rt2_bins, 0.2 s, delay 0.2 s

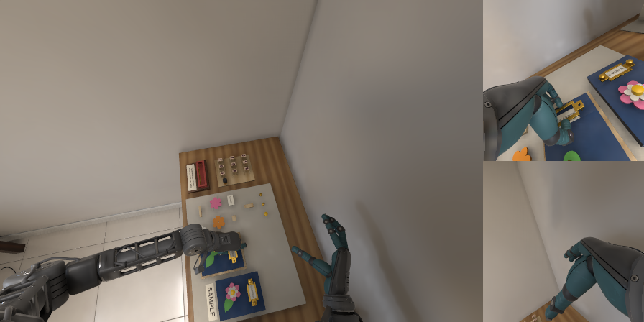R 372 -125 343, 62 68 -38, 77 -44 46, 96, tips 15 -12 123, 21 106 124, 4 106 125, -13 107 122. L 295 82 55, -9 -7 -99, -52 85 -1, 16, tips 18 -25 107, 17 -68 108, 6 -45 64, -10 -43 57. Base. Camera 223 21 901, 48 15 -87, 31 -95 0

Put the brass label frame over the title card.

0 128 128 128 128 128 128 0 128 128 128 128 128 128 128 128 128 128 128 128 128 128 125 137 125 123 252 128 128 128 128 128 128 128 128 128 128 128 128 128 128 128
